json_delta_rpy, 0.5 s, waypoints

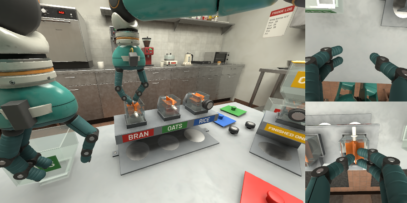R 526 65 218, 1 1 -100, -36 93 0, 4, tips 0 -11 145, 12 10 146, -12 9 147. L 343 163 162, 1 1 -100, 33 -94 0, 50, tips 0 34 145, 12 -33 147, -12 -33 147. Base. Head 0 23. Camera 201 0 340, 92 0 -39, 0 -100 0

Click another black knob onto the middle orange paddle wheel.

{"right": {"position": {"x": -0.1, "y": 0.0, "z": 26.2}, "rotation": {"roll": 0.0, "pitch": 0.1, "yaw": 0.0}, "grip": 0.39, "thumb": {"thumb_x": 0.0, "thumb_y": -22.1, "thumb_z": 0.1}, "index": {"index_x": 0.0, "index_y": 22.1, "index_z": 0.1}, "middle": {"middle_x": 0.0, "middle_y": 23.9, "middle_z": 0.0}}, "left": {"position": {"x": 0.0, "y": 0.1, "z": -0.3}, "rotation": {"roll": -0.1, "pitch": 0.2, "yaw": -0.3}, "grip": 0.39, "thumb": {"thumb_x": 0.0, "thumb_y": 0.0, "thumb_z": -0.1}, "index": {"index_x": 0.0, "index_y": 0.6, "index_z": 0.0}, "middle": {"middle_x": 0.0, "middle_y": 0.6, "middle_z": 0.0}}, "base": {"forward": 0.3, "left": 0.1, "turn_left": 0.0}}
